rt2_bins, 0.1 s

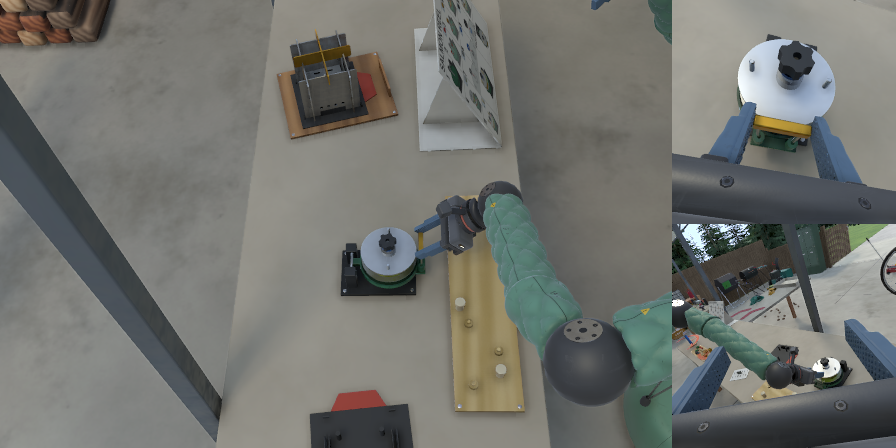R 687 -108 561, 44 89 -7, 89 -45 -12, 110. L 857 245 140, 70 25 -67, 34 -94 0, 53. Camera 589 1028 1484, 29 -47 -83, -92 -37 -10

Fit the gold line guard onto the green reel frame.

0 128 128 128 128 128 128 0 128 128 127 128 128 128 147
